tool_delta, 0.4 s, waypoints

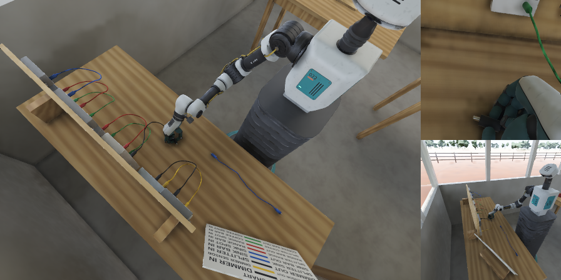R -80 1012 398, 21 90 -39, -89 0 -46, 3, tips 18 33 106, 18 59 108, 7 43 74, -10 40 66, -21 39 60. Base. Camera 1009, 10 92 38, 99 -11 0

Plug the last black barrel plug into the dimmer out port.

R499499503500500500497t501509495i502491495m500500496r500500495l501500496 B500500500
